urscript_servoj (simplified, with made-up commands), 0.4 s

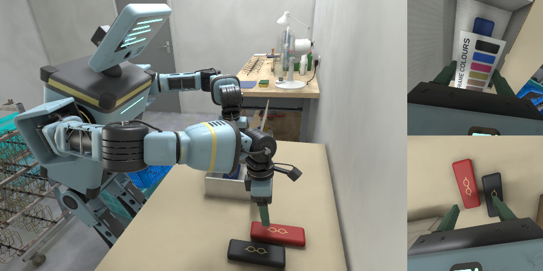R joints 126 27 -114 65 102 -72 35, 658 -241 937, 13 -1 -99, -1 -100 1, 76. L joints 113 22 -87 91 88 -94 -21, 516 74 955, 0 1 -100, -100 1 0, 79. Torso joints 422. Base. Camera 663 -791 1452, -26 86 -45, 97 25 -8
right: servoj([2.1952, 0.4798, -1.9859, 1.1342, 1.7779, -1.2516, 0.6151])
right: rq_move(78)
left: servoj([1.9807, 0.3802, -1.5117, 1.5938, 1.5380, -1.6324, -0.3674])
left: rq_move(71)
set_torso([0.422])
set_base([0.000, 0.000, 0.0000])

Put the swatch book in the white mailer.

right: servoj([2.1934, 0.4801, -1.9862, 1.1344, 1.7779, -1.2503, 0.6151])
left: servoj([1.8685, 0.2918, -1.5978, 1.5127, 1.4323, -1.5049, -0.3521])
left: rq_move(85)
